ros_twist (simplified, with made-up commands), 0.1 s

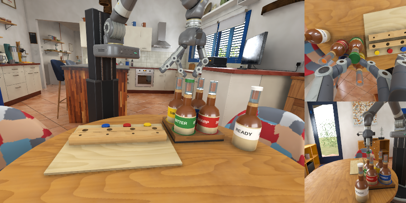R 672 -88 312, 3 2 -100, -82 -57 -4, 23, tips 0 -24 176, 30 120 161, 0 23 178, -30 125 157. Camera 936 -707 348, -58 77 -26, 79 61 5

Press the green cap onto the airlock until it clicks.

twist: {linear: {x: 0.000, y: 0.000, z: 0.000}, angular: {x: 0.00, y: 0.00, z: 0.00}}
gripper: {position: 0.014}
thumb: {thumb_x: 0.000, thumb_y: 0.017, thumb_z: 0.000}
index: {index_x: 0.000, index_y: 0.000, index_z: 0.000}
middle: {middle_x: 0.000, middle_y: -0.015, middle_z: 0.000}
ring: {ring_x: 0.000, ring_y: 0.000, ring_z: 0.000}
